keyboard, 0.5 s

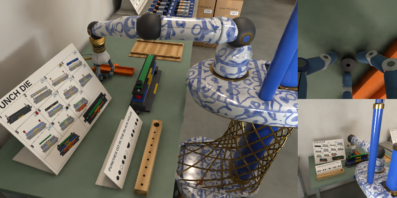R -236 693 965, 0 100 0, 19 0 98, 40, tips 0 -28 146, 23 13 147, -25 14 147. Base. Camera 1530, 0 66 75, 100 0 0

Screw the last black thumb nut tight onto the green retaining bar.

> a1 f3 x16 thumb 0 6 0 index -7 -3 0 middle 6 -4 0
